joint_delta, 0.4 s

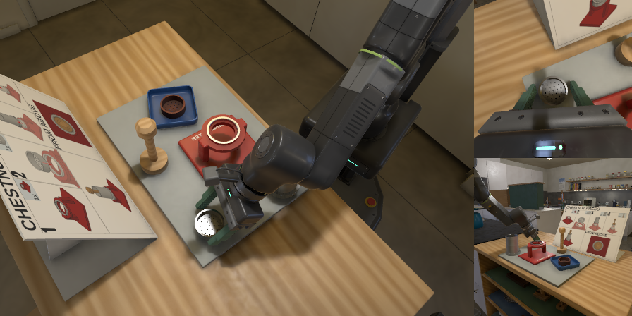R joints -3 32 97 -39 28 -115, 627 -87 37, 47 -27 -84, -51 -86 -1, 69. Torso joints 391. Camera 823 82 700, -44 -28 -85, -63 78 7

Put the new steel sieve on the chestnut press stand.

R499501498500504499478
